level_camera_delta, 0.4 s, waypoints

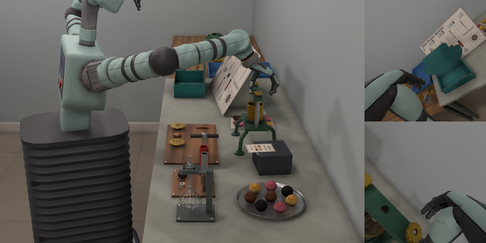R 282 602 1706, 0 100 0, 100 0 -3, 55, tips 8 -1 104, 18 66 105, 3 67 106. L -253 436 2390, 0 100 0, -96 0 -28, 81, tips 13 10 103, 18 -89 104, 3 -90 105. Base. Camera 827, 0 39 92, 100 1 0

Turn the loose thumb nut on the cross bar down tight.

R518501516500500500484t506517500i500500500m500499500 L502501501500500500500 B500500500
